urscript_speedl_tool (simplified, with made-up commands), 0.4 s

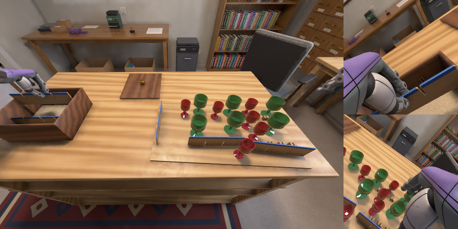R 340 167 169, 0 100 0, 0 0 100, 96, tips 15 -12 123, 21 106 124, 4 106 125, -13 107 122. L -529 324 408, 0 100 7, 6 7 -100, 0, tips 15 -39 124, 23 -52 125, 6 -53 125, -10 -38 61. Base. Head 0 48. Camera 457, 0 74 67, 100 0 0

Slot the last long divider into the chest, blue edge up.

right: speedl(in_tool([0.000, 0.000, 0.000, 0.00, 0.00, 0.00]), a=5)
right: rq_move(0)
right: set_thumb([0.000, 0.000, 0.000])
right: set_index([0.000, 0.000, 0.000])
right: set_middle([0.000, 0.000, 0.000])
right: set_ring([0.000, 0.000, 0.000])
left: speedl(in_tool([-0.002, 0.000, 0.008, 0.00, -0.02, 0.00]), a=5)
left: rq_move(255)
left: set_thumb([0.000, 0.000, 0.000])
left: set_index([0.000, 0.000, 0.000])
left: set_middle([0.000, 0.000, 0.000])
left: set_ring([0.000, 0.000, 0.000])
set_base([0.000, 0.000, 0.000])
set_head([0.00, 0.00])
